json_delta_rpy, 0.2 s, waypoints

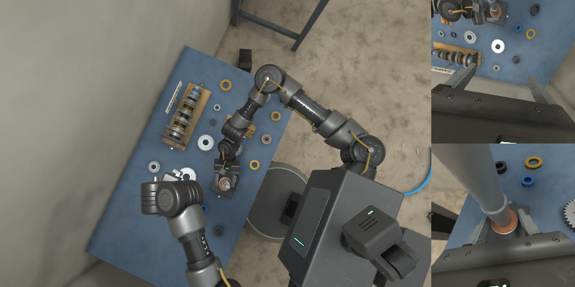R 407 14 54, -26 72 -64, 94 34 0, 63. L 571 96 404, 0 0 -100, 0 100 0, 110. Camera 467 -16 1231, 5 -10 -99, -91 -41 0

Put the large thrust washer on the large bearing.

{"right": {"position": {"x": -0.2, "y": 0.0, "z": -1.0}, "rotation": {"roll": -0.1, "pitch": 0.0, "yaw": 0.0}, "grip": 0.62}, "left": {"position": {"x": 0.3, "y": 0.0, "z": -0.1}}}
